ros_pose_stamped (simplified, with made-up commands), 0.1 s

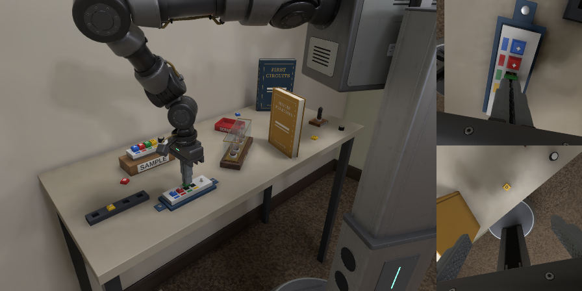R 379 -78 283, 0 0 -100, 0 -100 0, 110. L 147 491 56, 0 0 -100, 89 46 0, 3. Camera -578 568 541, 86 -20 -46, -23 -97 0
right_pose: {position: {x: 0.3789, y: -0.0785, z: 0.2831}, orientation: {x: 1.000, y: 0.000, z: 0.000, w: 0.000}}
right_gripper: {position: 0.1100}
left_pose: {position: {x: 0.1469, y: 0.4907, z: 0.0560}, orientation: {x: 0.521, y: 0.854, z: 0.000, w: 0.002}}
left_gripper: {position: 0.0031}

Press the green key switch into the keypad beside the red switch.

right_pose: {position: {x: 0.3791, y: -0.0782, z: 0.2831}, orientation: {x: 1.000, y: -0.001, z: 0.000, w: 0.000}}
left_pose: {position: {x: 0.1472, y: 0.4919, z: 0.0498}, orientation: {x: 0.517, y: 0.856, z: 0.000, w: 0.002}}
left_gripper: {position: 0.0001}
